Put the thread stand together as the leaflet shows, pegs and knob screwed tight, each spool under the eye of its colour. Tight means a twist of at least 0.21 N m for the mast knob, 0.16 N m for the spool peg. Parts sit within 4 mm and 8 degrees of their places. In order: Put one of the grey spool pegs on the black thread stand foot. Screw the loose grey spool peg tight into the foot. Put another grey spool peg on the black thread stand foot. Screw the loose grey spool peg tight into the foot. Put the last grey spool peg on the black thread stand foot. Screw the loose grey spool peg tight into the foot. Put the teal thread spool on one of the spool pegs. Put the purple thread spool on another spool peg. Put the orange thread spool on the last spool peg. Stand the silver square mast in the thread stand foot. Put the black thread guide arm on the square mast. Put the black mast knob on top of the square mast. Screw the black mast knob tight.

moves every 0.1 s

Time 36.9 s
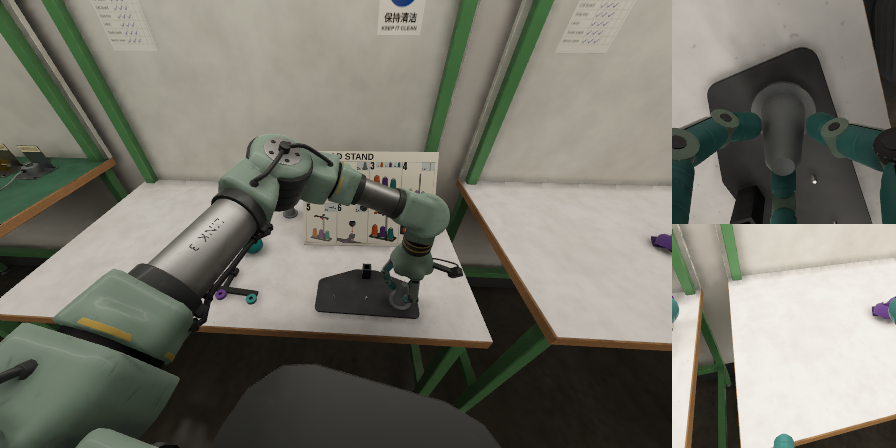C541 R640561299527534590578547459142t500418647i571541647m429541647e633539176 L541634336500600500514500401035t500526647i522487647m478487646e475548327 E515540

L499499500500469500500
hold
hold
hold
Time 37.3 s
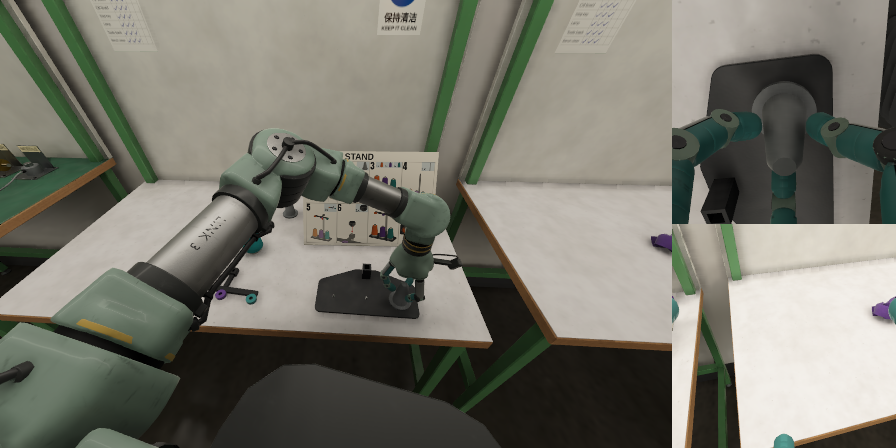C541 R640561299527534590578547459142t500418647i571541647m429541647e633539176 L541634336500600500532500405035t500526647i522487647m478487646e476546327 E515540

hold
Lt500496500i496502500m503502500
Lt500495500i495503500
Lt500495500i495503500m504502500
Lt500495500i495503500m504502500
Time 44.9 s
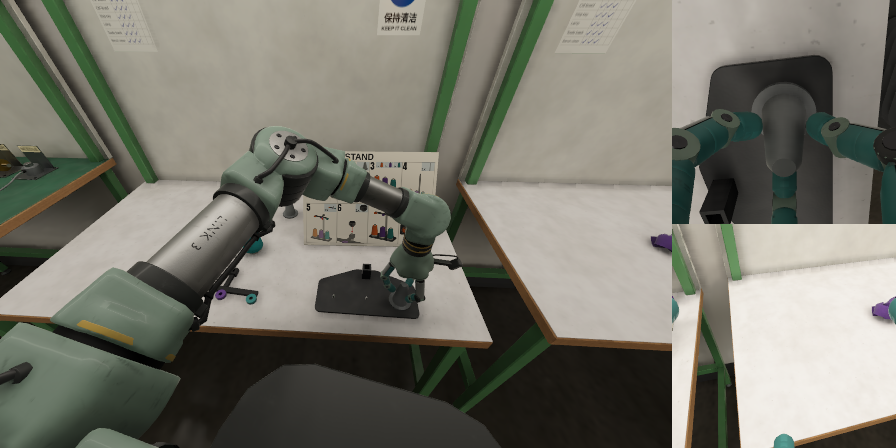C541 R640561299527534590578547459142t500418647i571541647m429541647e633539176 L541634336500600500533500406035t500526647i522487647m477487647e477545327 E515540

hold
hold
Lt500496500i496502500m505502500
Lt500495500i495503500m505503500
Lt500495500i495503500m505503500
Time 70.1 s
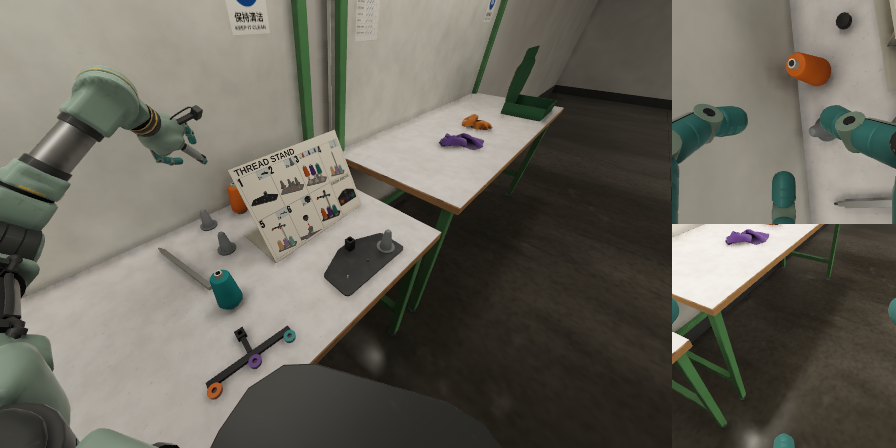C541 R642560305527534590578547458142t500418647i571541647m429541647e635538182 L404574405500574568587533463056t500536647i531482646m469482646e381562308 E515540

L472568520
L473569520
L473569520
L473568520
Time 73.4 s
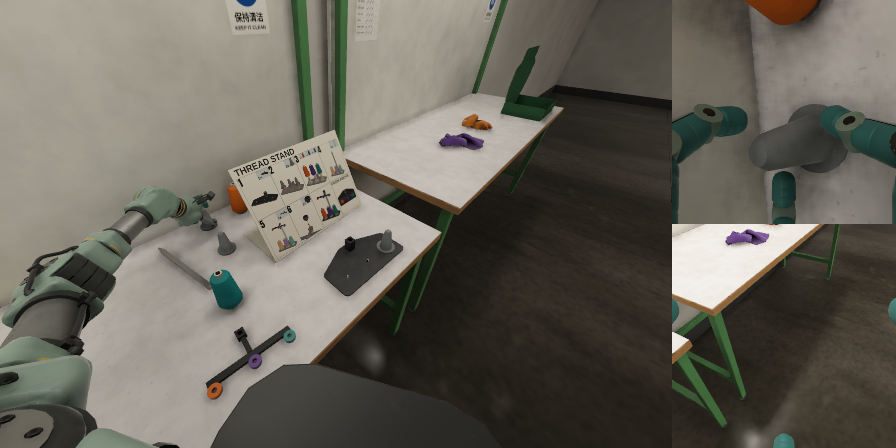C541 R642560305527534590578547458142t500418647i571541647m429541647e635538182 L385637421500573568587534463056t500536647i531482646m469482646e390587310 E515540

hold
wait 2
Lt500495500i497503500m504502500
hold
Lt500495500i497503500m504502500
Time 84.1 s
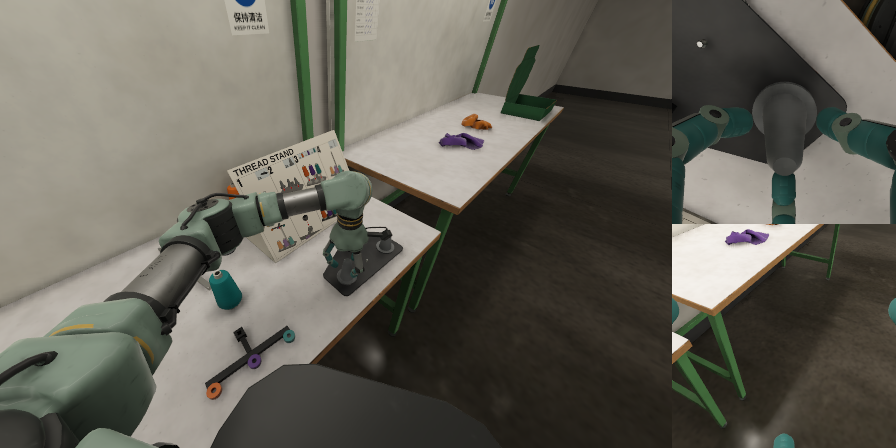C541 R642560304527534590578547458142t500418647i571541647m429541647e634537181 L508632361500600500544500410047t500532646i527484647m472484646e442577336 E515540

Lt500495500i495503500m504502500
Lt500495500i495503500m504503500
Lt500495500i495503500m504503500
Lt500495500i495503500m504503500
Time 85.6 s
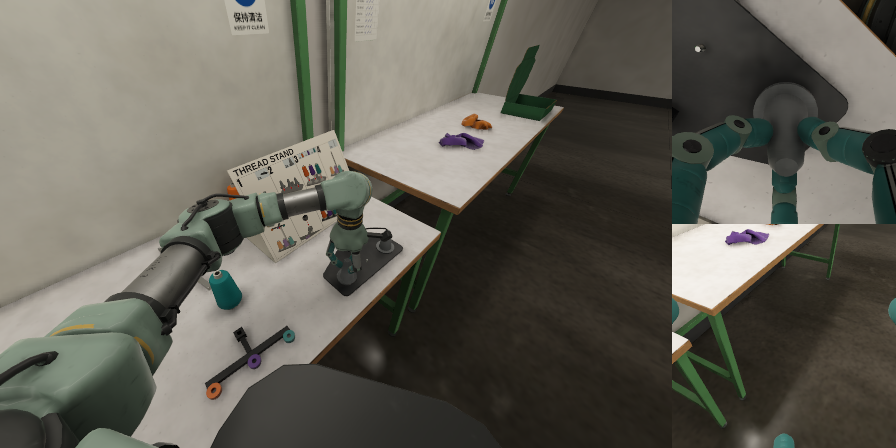C541 R642560304527534590578547458142t500418647i571541647m429541647e634537181 L508632362500600500534500406021t500519646i514491646m482490646e442577336 E515540

L499500499500569500500i487508493e506517496
L498501499500575500500
L498501500500577500500t500490495i487509492m514507493
L498501500500577500500t500488494i485510491m516507492e507521494
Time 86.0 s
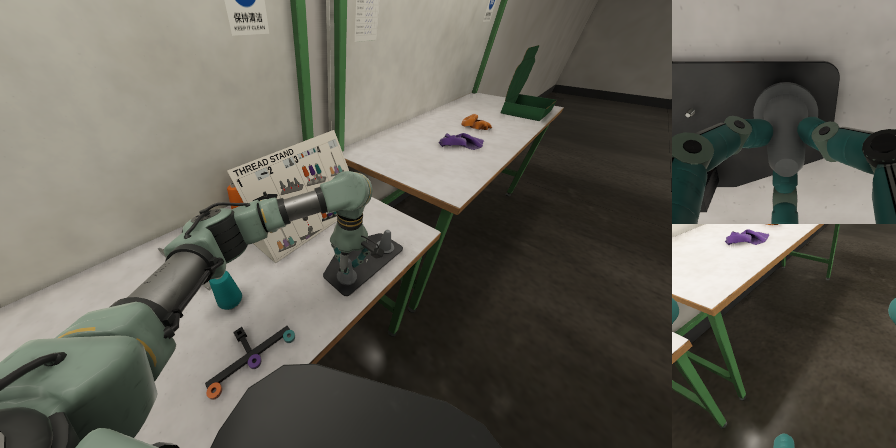C541 R642560304527534590578547458142t500418647i571541647m429541647e634537182 L508632361500600500461500408021t500519646i514491646m482491646e443582335 E515540

L499501501500577500500t500487494i483511490m518508491
L499501501501577500500t500486493i483511489m518509490
L499501501501577500500e510520493
L499501501501577500500
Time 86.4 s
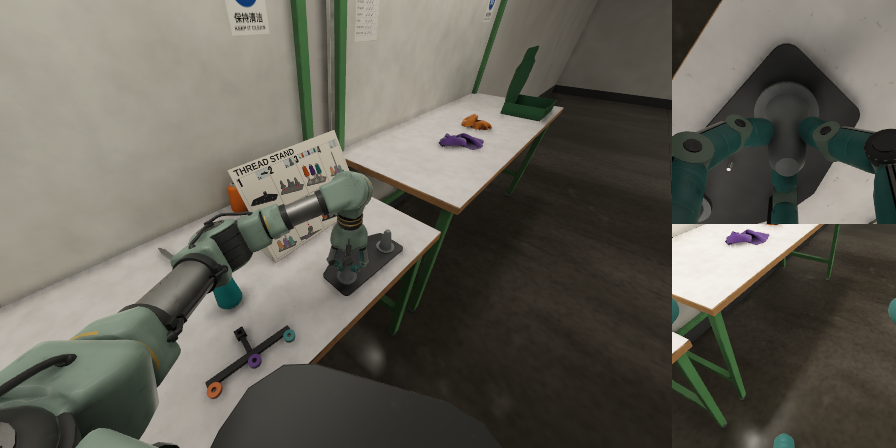C541 R646561306527534590578547459142t500418647i571541647m429541647e640539184 L512633362500600500406500465021t500520646i515492646m483491646e449588334 E515540

L499501501501577500500e511520492
L499501501501577500500
L499501501501577500500m516508491e506509497
L500501501501577500500
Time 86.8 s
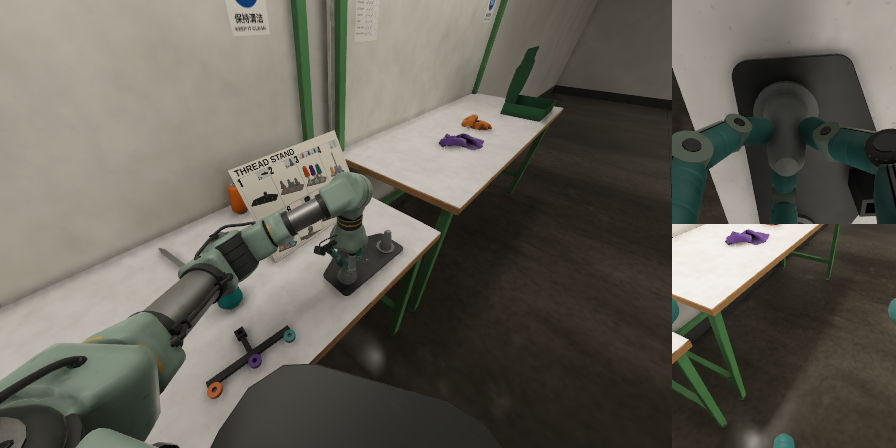C541 R646561306527534590578547459142t500418647i571541647m429541647e640539184 L512633362500600500410500544021t500520646i515492646m484491645e452594332 E515540

L500501501501577500500e502499501
L500501500501577500500
L500500500501577500500e502500500
L501501500500577500500e503502499
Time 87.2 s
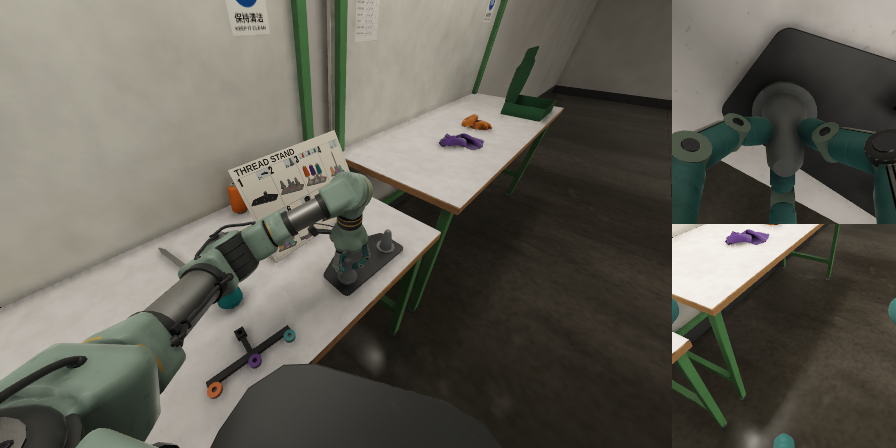C541 R642560305527534590578547458142t500418647i571541647m429541647e635538182 L508632362500600500471500596021t500519645i516492646m484490645e448592332 E515540

L501501500500578500500e503502499
L501501499500578500500e502500500
L501501499500578500500i481511489m515511491
L501501499500577500500e502502499
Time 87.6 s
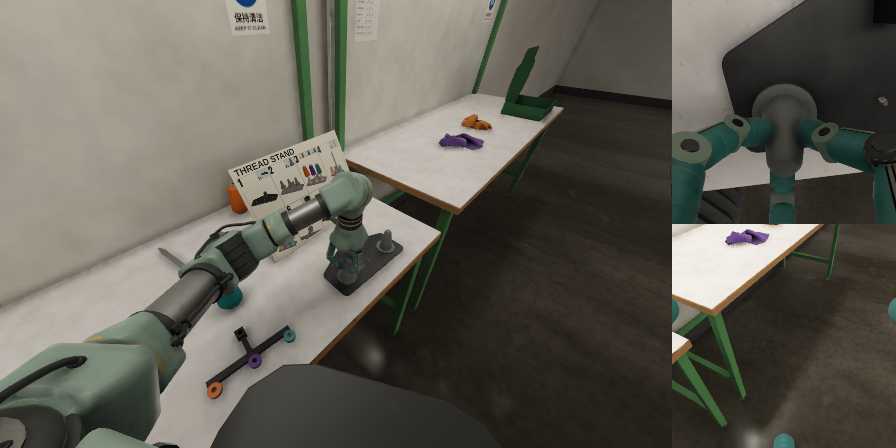C541 R642560305527534590578547458142t500418647i571541647m429541647e635538182 L508632362500600500551500586021t500518645i515491646m484489645e448592332 E515540

L501501498500577499500e502504498
L501501498500577499500e502503499
L501501498500577499500
L501501498500565500500
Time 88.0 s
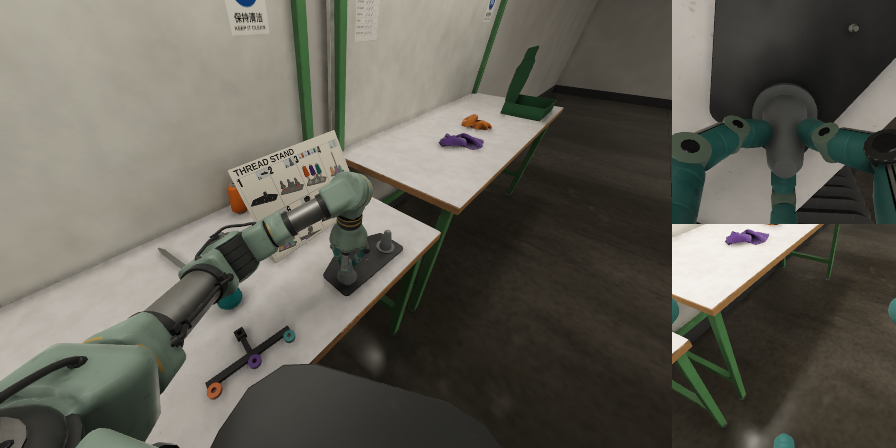C541 R642560305527534590578547458142t500418647i571541647m429541647e635538182 L508632362500600500597500522021t500518645i514491646m483490645e448593331 E515540

L501501498500544500500
hold
hold
hold
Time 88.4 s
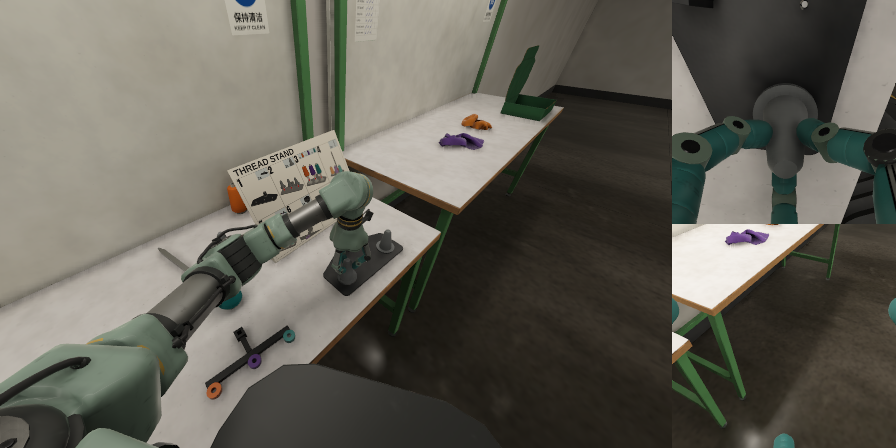C541 R642560305527534590578547458142t500418647i571541647m429541647e635537182 L508632362500600501599500485021t500518645i514491646m483490645e449594331 E515540

Li483512490m518510491
hold
L500500497t500493497i491507495m509505496
Lt500501500i499500500m500501500
L500499498500497499500t500502500i501499500m499500500
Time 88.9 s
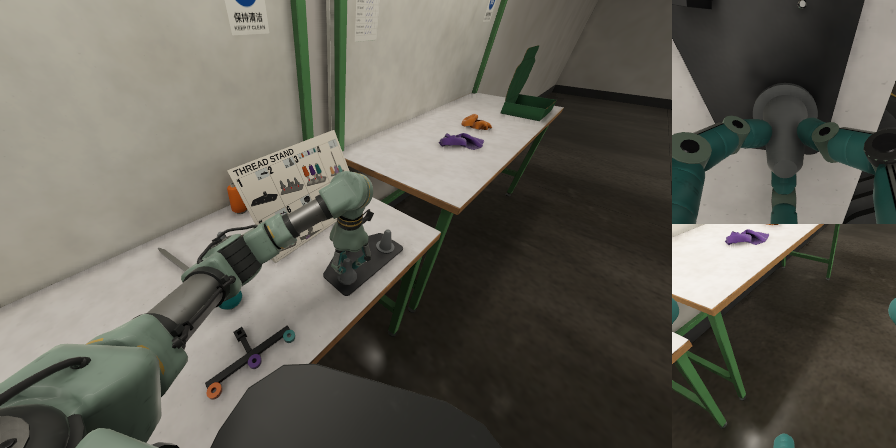C541 R642560305527534590578547458142t500418647i571541647m429541647e635537182 L508632362500600501599500484022t500519645i515490646m482490646e449594331 E515540

L500498498500495499500t500503500i502499500m498499500
L500498498500487499500t500503500i503499500m497499500
L500498498500477500500m497499500
L499498499500462500500m499499500
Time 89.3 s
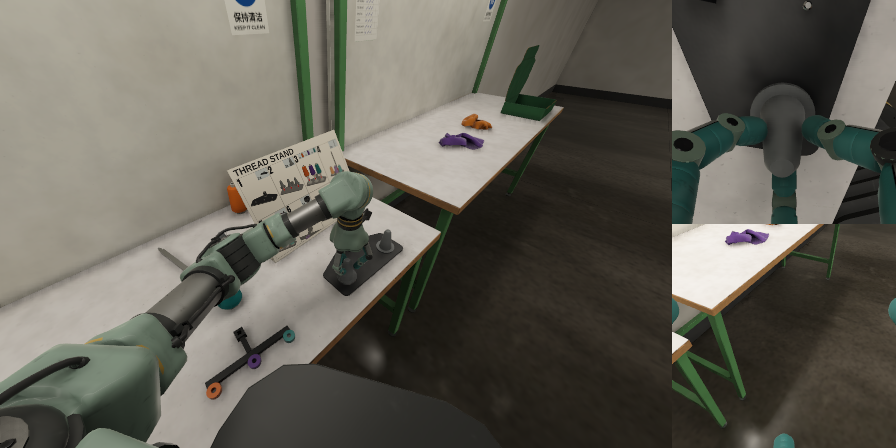C541 R642560305527534590578547458142t500418647i571541647m429541647e635537181 L508632361500600501600500494029t500523646i518489646m479488646e448593331 E515540

L499498499500446500500i500499499e497488505
L499498500500434499500m501500500
L499499499500427499500
L498498500500425499500
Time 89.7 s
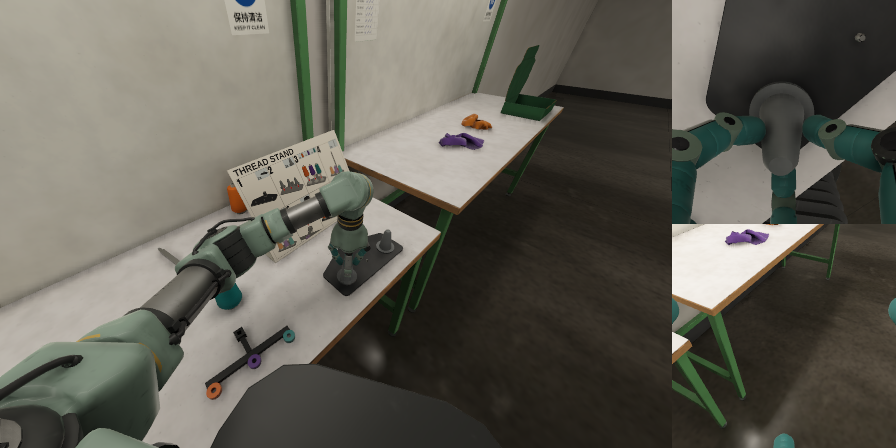C541 R642560305527534590578547458142t500418647i571541647m429541647e634537181 L508632362500600501585500553030t500523646i519488646m479488646e446589332 E515540

L499499499500424500500e496485505
L499498499499424500500
L499499499499424500500
L499498500500424499500i499501500
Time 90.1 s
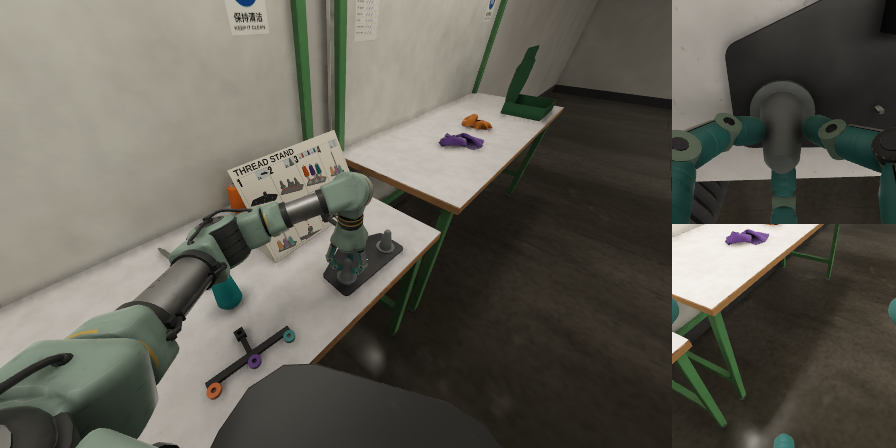C541 R642560305527534590578547458142t500418647i571541647m429541647e635537181 L508632361500600500520500598030t500523646i519488646m480488646e444584334 E515540

L499499500500423499500
L499498499500423499500
L499498499500423500500e499484504
L499498499500424500500i499500500
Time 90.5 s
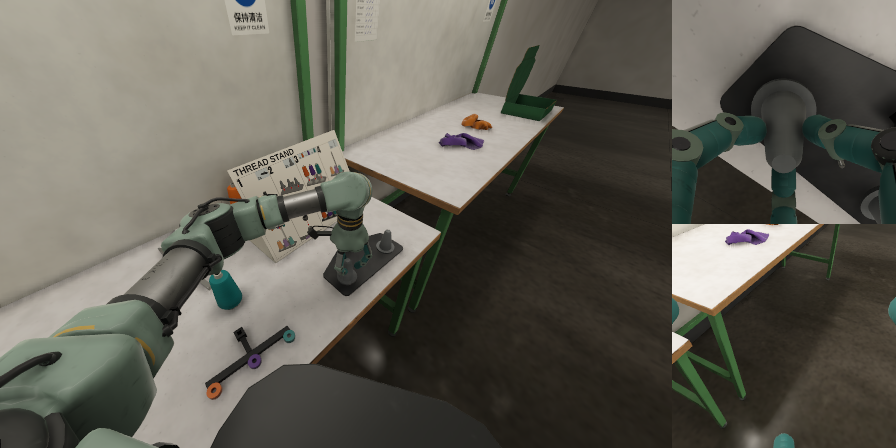C541 R642560304527534590578547458142t500418647i571541647m429541647e635537181 L508632361500600500442500582029t500523646i518488646m480488646e443578336 E515540

L498499499500424500500
L498499500500424500500t500501500i503499500m499500500
L498499499500423499500
L499498499500423499500t500502501i503499501m498499501
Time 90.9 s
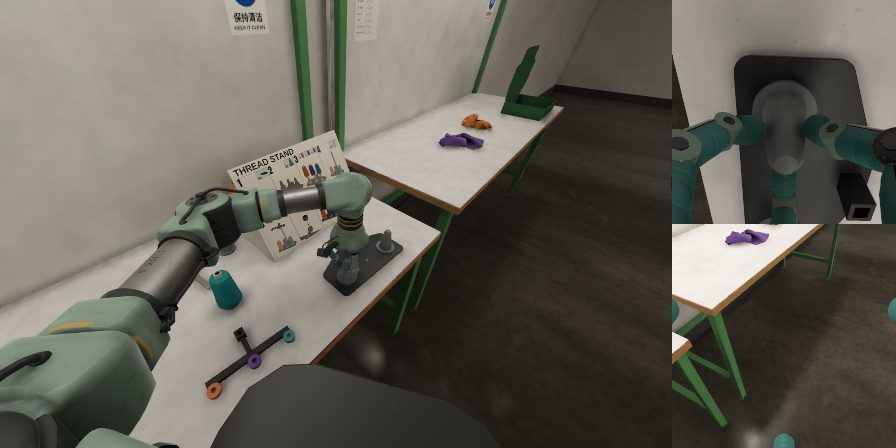C541 R642560305527534590578547458142t500418647i571541647m429541647e634537181 L508632362500600501401500515031t500524646i520488646m479488646e442573337 E515540

L499499499500423499500t500502501i502499501
L499498499500424499500e501487502
L499499499499424499500i501500500
L499499499499424499500
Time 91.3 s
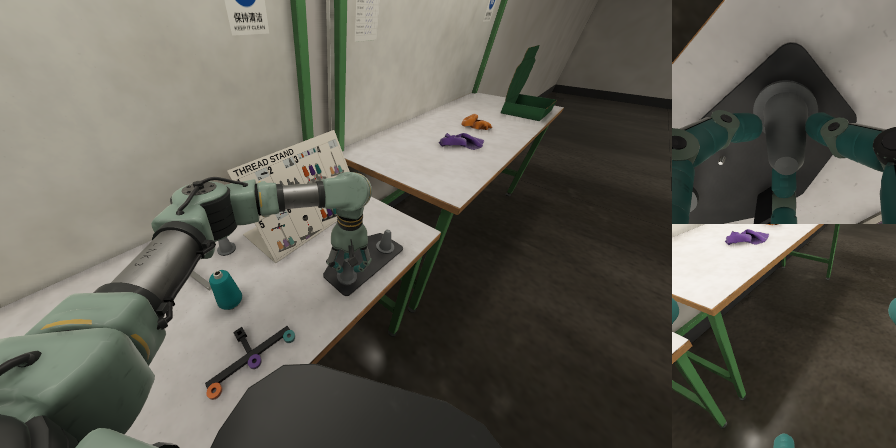C541 R642560304527534590578547458142t500418647i571541647m429541647e635537181 L508632361500600501421500438035t500525646i522487647m478487647e442568338 E515540

L499499500499423500500
L499498500500423500500
L499498499500424500500
L499498499500436500500
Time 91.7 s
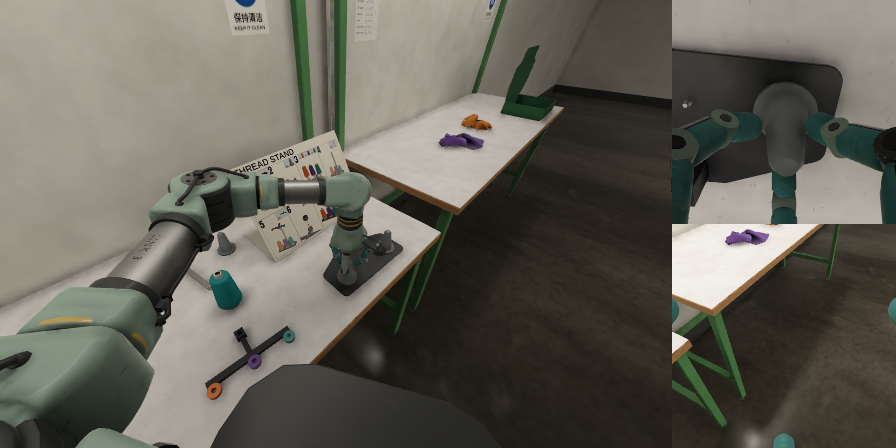C541 R642560304527534590578547458142t500418647i571541647m429541647e635538181 L508632362500600500491500400035t500525646i522487646m478487647e442563338 E515540

L499499499500457500500
hold
hold
hold
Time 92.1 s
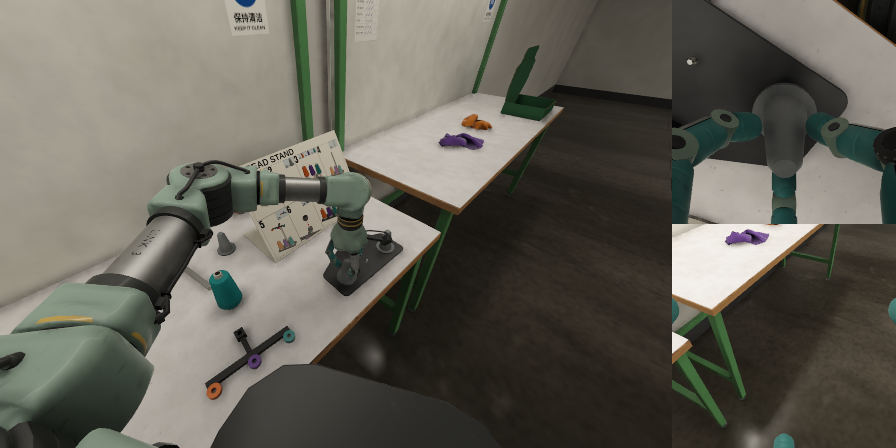C541 R642560305527534590578547458142t500418647i571541647m429541647e634538181 L508632362500600500528500404035t500525646i522487646m478487647e443560338 E515540

hold
hold
Lt500495500i496502500m505503500
hold
Lt500495500i496502500m505503500
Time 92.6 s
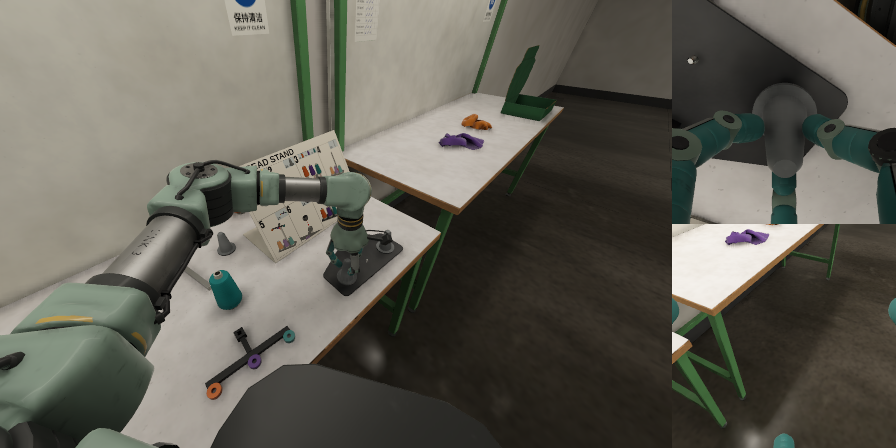C541 R642560305527534590578547458142t500418647i571541647m429541647e635538181 L508632362500600500528500404029t500522647i520488647m481489647e443560338 E515540

Lt500495500i496503500m501500500
Lt500495500i496503500
Lt500501500i496503500
Lt500497499i497502499m505503498
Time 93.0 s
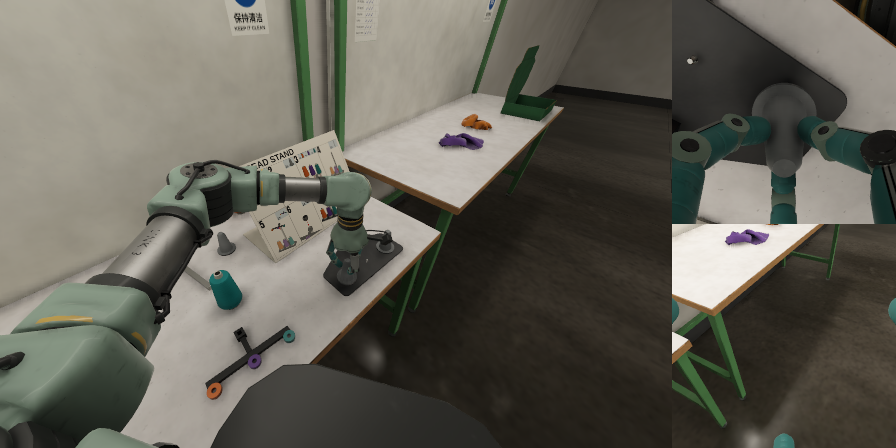C541 R642560305527534590578547458142t500418647i571541647m429541647e635538181 L508632362500600500528500404024t500520647i516491647m481489647e443560339 E515540

Lt500491496i490506495m513508494
Lt500487494i487507492m516510492
hold
L499499499500513500500
L499499499500535500500t500488495i487507493
L499499499500556500500
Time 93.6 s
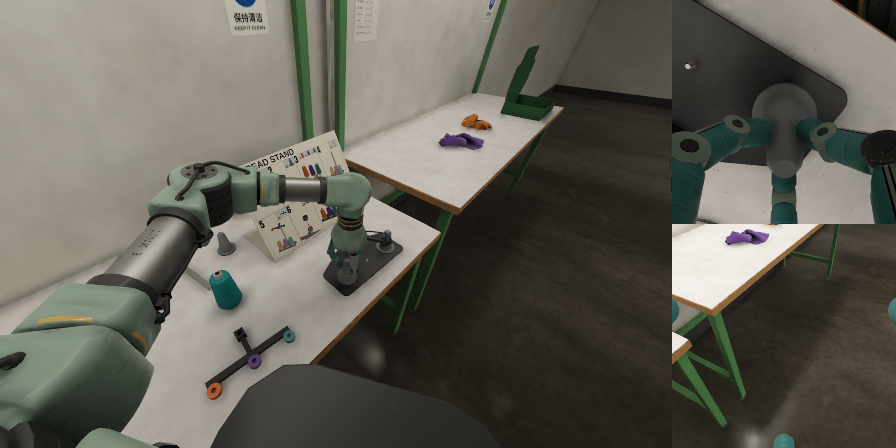C541 R642560305527534590578547458142t500418647i571541647m429541647e635538181 L508632361500600500517500402021t500518646i515491646m482490647e443561338 E515540

L498500499500570499500i487509493m516509492
L499501500500575499500t500487494
L499501500500578500500m517509491
L499501500501578500500t500485493i485510491m519511490e500524497
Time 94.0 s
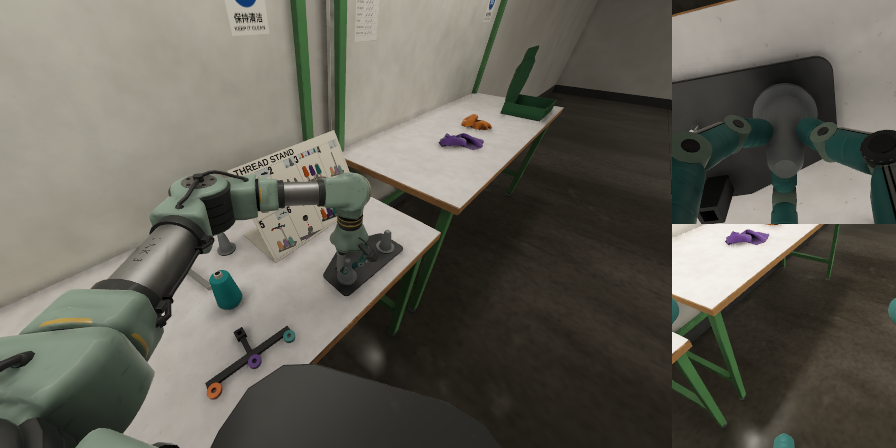C541 R642560304527534590578547458142t500418647i571541647m429541647e635538182 L508632361500600500445500416021t500518647i515491646m482490647e442566338 E515540

L499501500501579500500t500484492i484510490m520511489
L499501500500578500500
L499501501500578500500
L500501501500578500500
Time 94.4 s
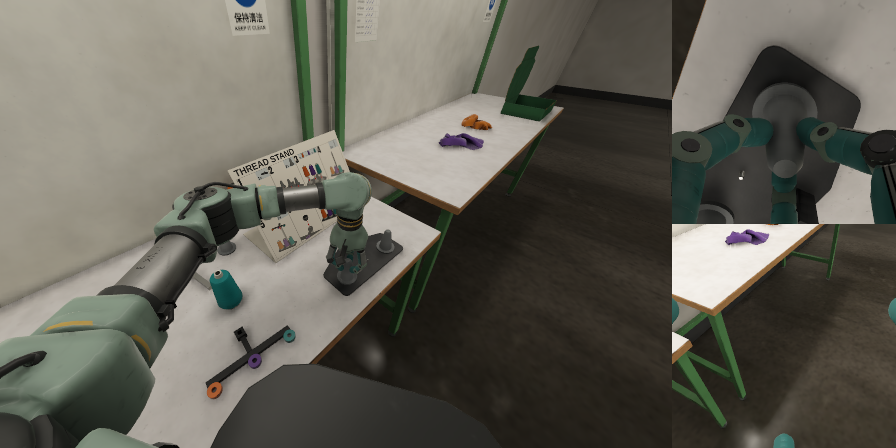C541 R642560305527534590578547458142t500418647i571541647m429541647e635538182 L508632362500600500401500484021t500518646i515492646m483490646e442572337 E515540

L500501501500579500500
L500501500500579500500
L500501500500579500500
L501501500500579500500i482510490m517512490e505521495
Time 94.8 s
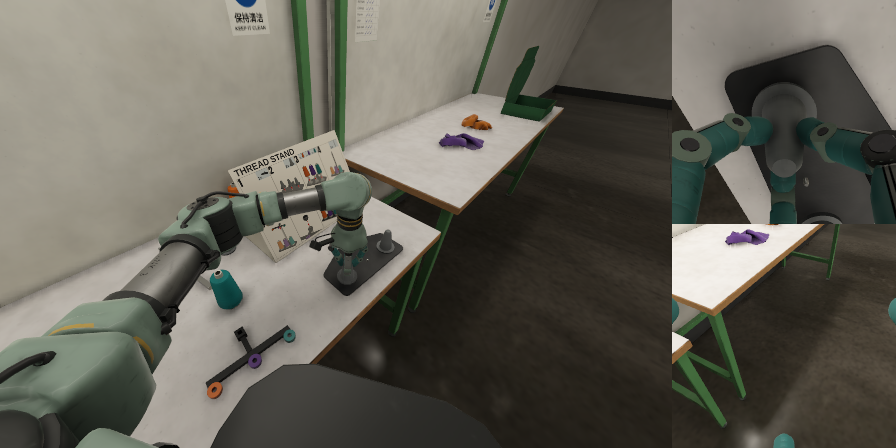C541 R642560305527534590578547458142t500418647i571541647m429541647e635538182 L508632362500600500422500562021t500518646i516492646m484490646e443576337 E515540

L501501500500579500500
L501501500500578499500
L501501499500578499500
L501501499500578499500
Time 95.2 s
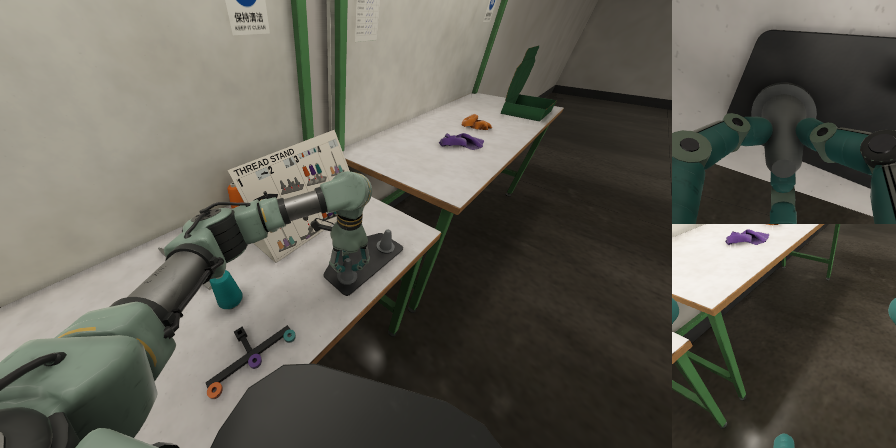C541 R642559305527534590578547458142t500418647i571541647m429541647e635538182 L508632362500600500493500600021t500518646i516491646m483490646e444582335 E515540

L501501499501579500500e508521493
L501501499501579500500
L501501498501579500500
L501501498500579500500
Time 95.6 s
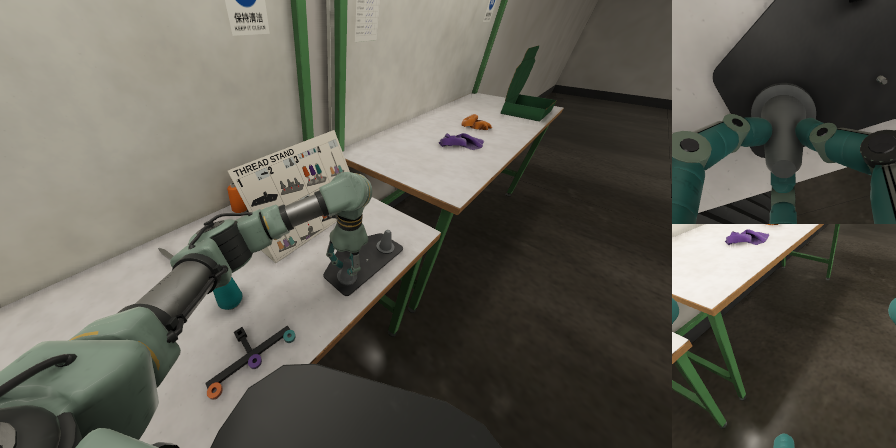C541 R642560305527534590578547458142t500418647i571541647m429541647e635538182 L508633362500600500569500572021t500518646i515491646m483489646e445587333 E515540

L501501498500579500500e511521492
L501501498500566500500
L500501498500544500500
hold
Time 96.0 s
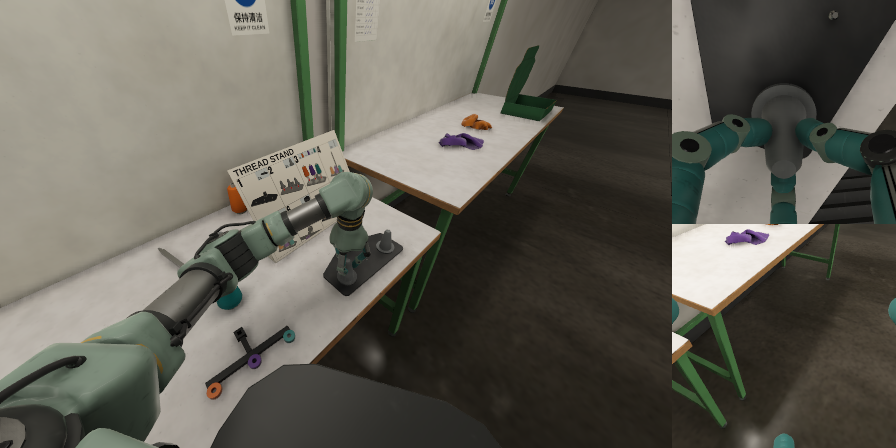C541 R642560305527534590578547458142t500418647i571541647m429541647e635538182 L508633362500600500600500508021t500518646i515491646m483490646e447592331 E515540

L500501498500509500500
hold
hold
hold
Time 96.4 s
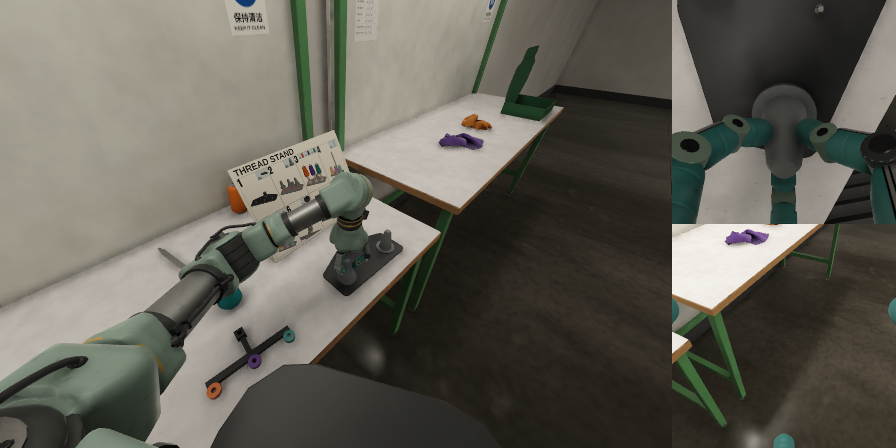C541 R642560305527534590578547458142t500418647i571541647m429541647e635538182 L508633362500600501600500499021t500518646i515491646m483490646e447593331 E515540

L500500498t500492497i491506496m509507496
L500499498500498500500t500499500i499500500m501500500
L500499498500496500500t500501500i501499500m499499500
L500498498500492500500t500503500i502499500m498499500
L499499498500482499500t500504499i503499499m497499499
